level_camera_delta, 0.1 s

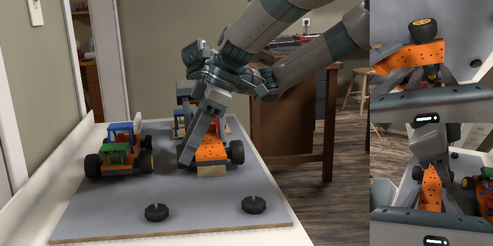R 32 290 800, 2 71 -71, -100 0 -3, 66. L -20 290 733, -48 88 -1, 3 0 -100, 52. Camera 343, -2 29 96, 100 7 0

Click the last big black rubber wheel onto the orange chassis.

R501499501500500500516 L500500500500500500515
